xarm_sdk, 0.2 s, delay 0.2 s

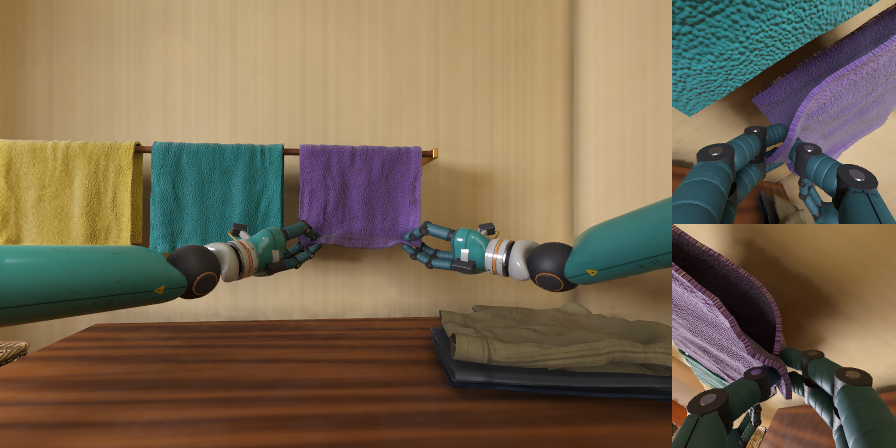R 789 -201 960, 74 66 12, 46 -38 -80, 0, tips 0 -9 147, 12 5 147, -12 7 148. L 786 -2 962, 73 -67 14, -47 -34 81, 0, tips 0 7 146, 12 -5 147, -12 -5 148. Base. Head -4 0. Camera 187 -6 994, 100 -7 0, -7 -100 0
right.set_servo_cartesian([789.0, -201.4, 959.9, -81.6, -35.9, -53.2])
right.set_gripper_position(0)
right.move_thumb(0.0, -9.2, 146.8)
right.move_index(11.5, 5.1, 147.0)
right.move_middle(-11.5, 6.7, 147.8)
left.set_servo_cartesian([785.9, -2.1, 962.4, 80.6, -34.5, 52.5])
left.set_gripper_position(0)
left.move_thumb(0.0, 6.9, 146.3)
left.move_index(11.5, -4.8, 147.2)
left.move_middle(-11.5, -5.2, 147.9)
base.move(0.0, 0.0, 0.0)
head.move(-4.1, -0.1)

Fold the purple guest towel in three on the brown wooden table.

right.set_servo_cartesian([783.2, -201.1, 959.9, -81.6, -35.9, -53.2])
right.set_gripper_position(1)
right.move_thumb(0.0, 19.1, 130.3)
right.move_index(11.5, -15.1, 135.9)
right.move_middle(-11.5, -15.7, 135.5)
left.set_servo_cartesian([780.1, -1.5, 963.1, 80.6, -34.5, 52.5])
left.move_thumb(0.0, -21.1, 129.0)
left.move_index(11.5, 17.3, 134.8)
left.move_middle(-11.5, 18.7, 134.6)
head.move(-4.2, 0.1)
